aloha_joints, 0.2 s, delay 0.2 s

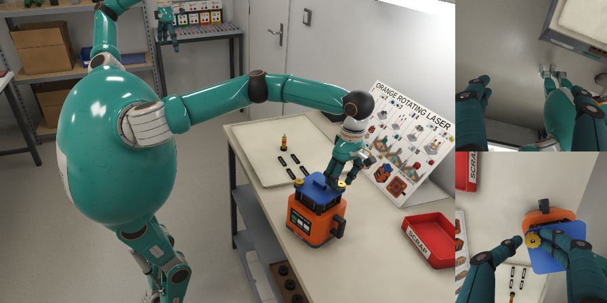R joints 104 21 103 79 84 95 -76, 435 -546 182, -1 0 -100, -100 5 1, 28, tips 0 -23 146, 12 22 147, -12 22 147. L joints 129 94 -79 114 -51 111 -36, 300 300 391, 0 0 -100, 0 -100 0, 126, tips 0 75 145, 12 -74 147, -12 -74 147. Torso joints 483. Base. Camera -184 -1015 772, 41 73 -55, 86 -51 -3
[2.251, 1.640, -1.378, 1.983, -0.890, 1.932, -0.631, 1.00, 0.000, 0.075, 0.145, 0.012, -0.074, 0.147, -0.012, -0.074, 0.147, 1.808, 0.361, 1.792, 1.372, 1.473, 1.662, -1.320, 0.22, 0.000, -0.023, 0.146, 0.012, 0.022, 0.147, -0.012, 0.022, 0.147, 0.483, 0.000, 0.000, 0.000]

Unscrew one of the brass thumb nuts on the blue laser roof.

[2.251, 1.640, -1.378, 1.983, -0.890, 1.932, -0.631, 1.00, 0.000, 0.075, 0.145, 0.012, -0.074, 0.147, -0.012, -0.074, 0.147, 1.791, 0.360, 1.767, 1.376, 1.500, 1.680, -0.425, 0.22, 0.000, -0.023, 0.146, 0.012, 0.022, 0.147, -0.012, 0.021, 0.147, 0.484, 0.000, 0.000, 0.000]
